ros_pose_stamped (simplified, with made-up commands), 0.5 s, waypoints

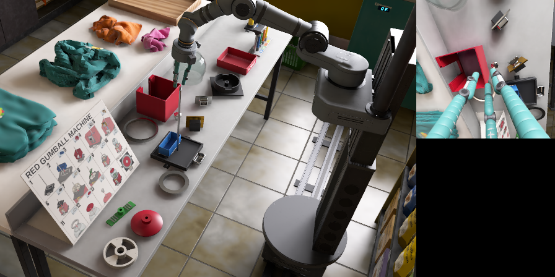R 726 -42 196, 13 -2 -99, -94 -32 -11, 34. Base. Camera 278 1509 1362, 13 -72 -68, -96 -25 8
pose: {position: {x: 0.7258, y: -0.0417, z: 0.1960}, orientation: {x: -0.812, y: 0.581, z: -0.058, w: 0.027}}
gripper: {position: 0.0342}
base: {forward: 0.0000, left: 0.0000, turn_left: 0.000}

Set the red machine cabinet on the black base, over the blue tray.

pose: {position: {x: 0.7339, y: -0.0476, z: 0.1623}, orientation: {x: -0.941, y: 0.330, z: -0.076, w: 0.011}}
base: {forward: 0.0000, left: 0.0002, turn_left: 0.000}
